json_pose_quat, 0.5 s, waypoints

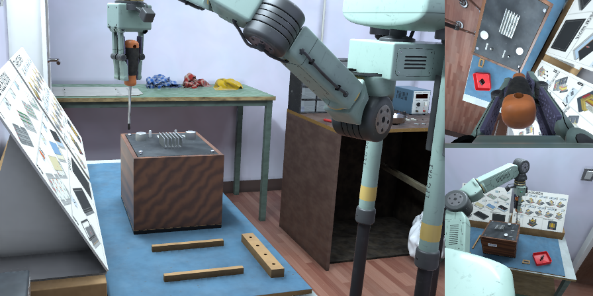R 761 -101 317, 1 0 -100, 90 44 1, 29. Base. Camera 868 1120 441, -25 -94 -24, -97 25 4
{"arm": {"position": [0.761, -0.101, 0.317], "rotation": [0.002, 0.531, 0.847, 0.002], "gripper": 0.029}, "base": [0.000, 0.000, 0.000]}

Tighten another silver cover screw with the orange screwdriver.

{"arm": {"position": [0.761, -0.101, 0.304], "rotation": [0.001, 0.636, 0.772, 0.003], "gripper": 0.000}}
